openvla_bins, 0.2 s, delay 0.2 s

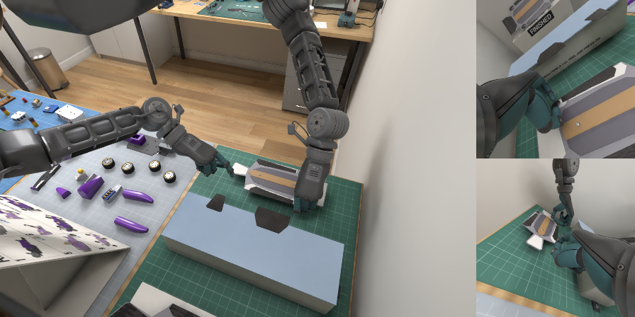R -77 41 734, 19 72 67, 87 20 -46, 0, tips 33 78 95, 28 109 121, 6 40 64, -10 38 58. L 166 118 685, 4 65 76, 35 -72 60, 7, tips 18 -32 106, 18 -63 108, 6 -44 74, -10 -40 66. Base. Camera 1470, -2 -67 -74

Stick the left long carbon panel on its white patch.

128 128 128 128 128 128 0 128 128 128 128 128 128 128 128 128 128 128 128 129 126 130 128 128 128 18 128 128 128 128 128 128 128 128 128 128 128 128 128 128 128
